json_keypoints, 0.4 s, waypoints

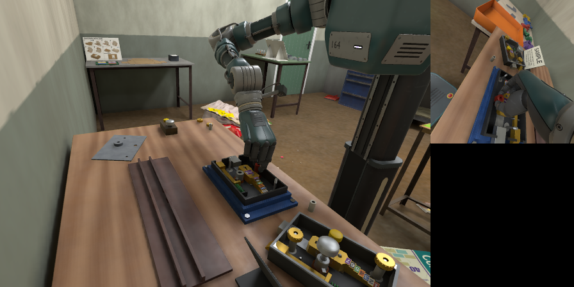R 296 52 50, 0 0 -100, -12 99 0, 5, tips 15 32 124, 16 58 126, 7 45 63, -10 43 56, -22 42 51. Base. Camera 508 532 361, -17 -88 -45, -98 17 4
{"arm": {"points": [295.2, 52.6, 169.8, 297.1, 40.1, 49.9, 294.1, 64.8, 49.8], "thumb": [15.2, 31.6, 124.0], "index": [15.7, 58.3, 125.7], "middle": [6.7, 44.7, 62.6], "ring": [-10.0, 43.2, 55.6], "little": [-22.0, 41.6, 51.1]}, "base": [0.0, 0.0, 0.000]}

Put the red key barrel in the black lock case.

{"arm": {"points": [294.7, 51.7, 167.4, 296.4, 41.7, 47.4, 294.0, 61.6, 47.4], "thumb": [16.1, 42.5, 121.1], "index": [17.3, 48.0, 122.3], "middle": [6.6, 44.7, 62.5], "ring": [-10.1, 43.5, 55.4], "little": [-21.6, 41.6, 51.1]}, "base": [0.0, 0.1, 0.000]}
